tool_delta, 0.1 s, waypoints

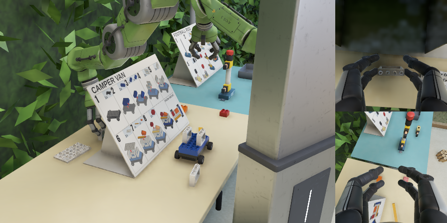R 147 369 1406, 10 82 56, 98 0 -18, 32, tips 18 -24 147, 18 24 147, -18 24 147, -18 -24 146. L -212 585 1190, 32 94 -14, -39 -1 -92, 51, tips 18 34 146, 18 -34 146, -18 -38 147, -18 38 147. Base. Camera 629, 0 40 92, 100 0 0

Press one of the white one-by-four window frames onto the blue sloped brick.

R500500500500500500500t500500500i500500500m500500499r500500500 L500500501500500500501t500500500i500500500m500510499r500488499 B500500500
